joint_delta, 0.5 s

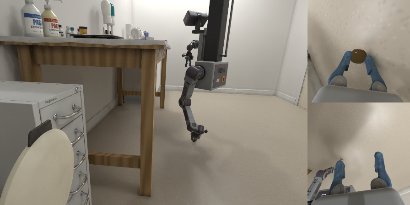R joints 155 -13 -44 89 -72 -62 31, 378 -277 613, 0 0 -100, 0 -100 0, 72. L joints 23 -12 -23 70 -60 78 16, 42 107 33, 47 -46 -75, -53 53 -66, 32. Torso joints 11. Base. Camera -625 1457 765, 62 -74 -28, -76 -65 3

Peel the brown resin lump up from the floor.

R498501499500501501499500 L596559664645645414480490 B500500500
